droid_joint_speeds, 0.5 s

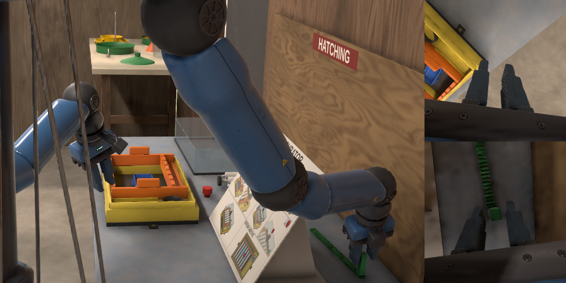R joints 26 33 50 19 -62 111, 665 -433 54, 45 9 -89, 56 -80 20, 31. L joints -8 11 106 0 -94 69, 565 150 164, 37 -5 -93, -81 47 -35, 22. Torso joints 749. Base. Camera -800 -552 710, 91 30 -28, 32 -95 5

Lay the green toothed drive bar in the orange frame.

[0.00, 0.02, -0.05, 0.00, 0.02, -0.01, 1.00, 0.00, 0.00, 0.00, 0.00, 0.00, 0.00, 0.77, 0.000, 0.000, 0.000, 0.000]
